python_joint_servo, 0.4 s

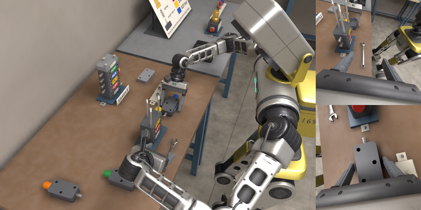R joints 43 54 -56 108 -99 67 -36, 423 -161 868, 10 49 -87, 98 -21 0, 79. L joints 49 58 -43 91 -55 93 -79, 401 212 1004, -26 -78 -57, -95 32 0, 79. Torso joints 424. Base. Camera 289 853 1856, 14 -71 -69, -98 -19 0
right.servo_j([0.752, 0.950, -0.975, 1.886, -1.723, 1.164, -0.625])
right.gripper.move(0.079)
left.servo_j([0.851, 1.012, -0.747, 1.596, -0.964, 1.616, -1.380])
left.gripper.move(0.079)
torso.move(0.424)
base.move(0.000, 0.000, 0.000)

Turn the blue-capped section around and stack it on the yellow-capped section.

right.servo_j([0.530, 1.041, -0.830, 1.821, -1.353, 0.897, -1.022])
